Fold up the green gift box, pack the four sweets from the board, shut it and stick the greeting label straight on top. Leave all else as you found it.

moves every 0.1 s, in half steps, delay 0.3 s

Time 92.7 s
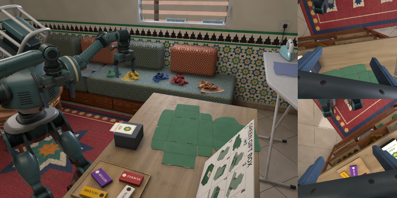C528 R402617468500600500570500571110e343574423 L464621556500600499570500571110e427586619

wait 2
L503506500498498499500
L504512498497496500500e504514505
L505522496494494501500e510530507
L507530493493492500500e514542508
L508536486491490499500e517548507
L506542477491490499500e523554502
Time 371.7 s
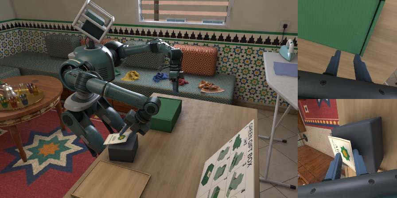C528 R468658458439579512577562485026e431597474 L536646544502598481535517592031e512600626

R517474497497500490500
R515474496500500490500
R508484496499500494500
R503494500
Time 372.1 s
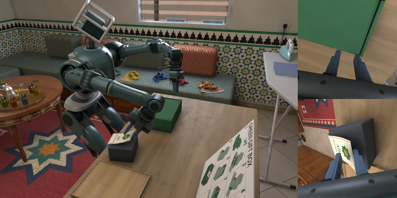C528 R472656458441580512579560484026e436596476 L536646544502598481535517592031e512600626

hold
hold
R500500500500500500474
hold
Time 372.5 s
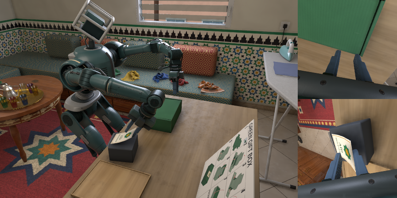C528 R474653457445583511581556484026e435594477 L536646544502598481535517592031e512600626

hold
hold
hold
hold
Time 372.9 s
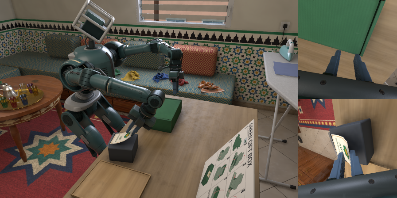C528 R474653457445583511581556484009e435594477 L536646544502598481535517592031e512600626

R498498499 L496500502499500502500
R492482501500500497500 L476500510490500503500
R485466504499500494500 L453502518481502506500
R480456508499500492500 L430502529473504510500
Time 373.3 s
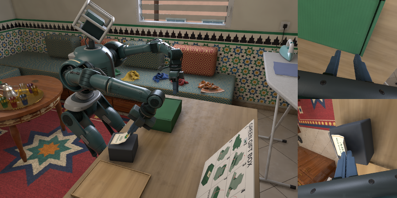C528 R474653457445583511581556484000e435594477 L535646544502598481535517592031e512600626

R480454508499500492500 L418502532466504513500e514524604
R479450509499500492500 L411502535465502514500e507530606
R477446511497500490500 L412498533465504514500e500532596
R477448511499500492500 L427500529471504513500e496532578
